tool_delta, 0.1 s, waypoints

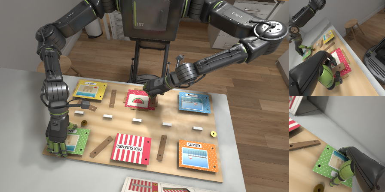R -294 607 177, 0 100 2, -17 2 -98, 96, tips 7 -4 124, 21 114 120, 4 111 125, -13 115 119, -28 113 96. L 55 581 386, 0 100 6, 99 1 -13, 10, tips 17 -29 107, 18 -64 108, 6 -45 63, -10 -42 56, -22 -42 51. Base. Camera 636, 1 84 54, 100 -2 0

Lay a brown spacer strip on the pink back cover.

R500501501500500500491t499510502i500496502m500497501r501497501l500500500 L506501504501494498490t500495497i501507497m500500500r500500500l501500500 B500500500
